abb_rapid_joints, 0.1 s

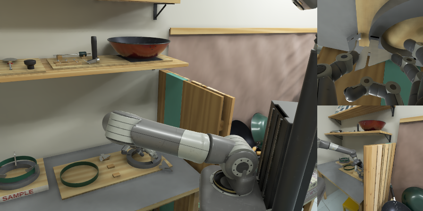R joints -14 74 -68 95 11 75 -31, 414 -378 90, -55 -32 -77, 65 -74 -15, 63, tips 0 -34 176, 30 71 178, 0 52 178, -30 -25 119. Torso joints 766. Base. Camera 216 776 809, 14 -93 -35, -99 -16 4
MoveAbsJ [-14.0,74.0,-68.2,95.2,10.8,74.6,-31.5], vmax, fine, tool0;
g_MoveTo 62.6;
Set_thumb [0.0,-33.8,176.0];
Set_index [30.3,70.7,178.2];
Set_middle [0.0,52.1,178.2];
Set_ring [-30.3,-25.2,119.1];
Set_torso [766.0];
Set_base [0.0,0.0,0.0];

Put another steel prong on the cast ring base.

MoveAbsJ [-14.3,74.8,-67.8,95.1,11.0,74.3,-30.6], vmax, fine, tool0;
g_MoveTo 47.7;
Set_thumb [0.0,-21.5,172.9];
Set_index [30.3,70.7,178.3];
Set_middle [0.0,34.7,177.4];
Set_ring [-30.3,-25.2,119.4];
